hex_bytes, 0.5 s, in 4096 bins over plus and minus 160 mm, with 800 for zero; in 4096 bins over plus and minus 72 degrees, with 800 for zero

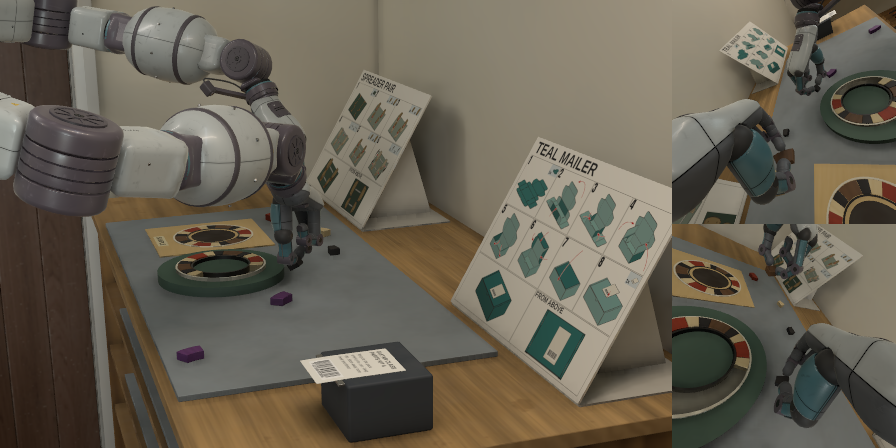R -78 571 1824, -1 100 0, 43 0 90, 4, tips 24 39 133, 27 73 135, 9 55 84. L -115 497 2071, -1 100 1, -70 -1 71, 7, tips 25 -37 133, 27 -74 136, 9 -55 81. Base. Camera 1506, -1 27 96, 100 2 0

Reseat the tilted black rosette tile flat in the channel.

6BD85C891800800800FFF80180A80180180C803800800800800800800800800800FFF800800800800800800800800800800800800
